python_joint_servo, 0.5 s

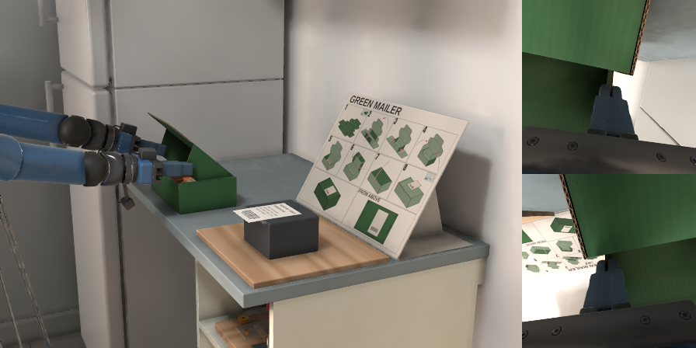R joints -33 -13 86 -105 -35 114, 507 -86 947, 99 -2 -10, 2 100 3, 2. L joints -26 -17 98 -70 -28 78, 504 114 949, 95 1 -30, -2 100 -3, 2. Torso joints 798. Base. Camera 21 -1518 1350, 41 87 -27, 90 -43 0
right.servo_j([-0.576, -0.232, 1.498, -1.835, -0.614, 1.986])
right.gripper.move(0.002)
left.servo_j([-0.462, -0.299, 1.709, -1.218, -0.486, 1.357])
left.gripper.move(0.002)
torso.move(0.798)
base.move(0.000, 0.000, 0.000)

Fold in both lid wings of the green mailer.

right.servo_j([-0.577, -0.232, 1.500, -1.824, -0.613, 1.972])
right.gripper.move(0.000)
left.servo_j([-0.458, -0.300, 1.715, -1.197, -0.483, 1.344])
left.gripper.move(0.020)
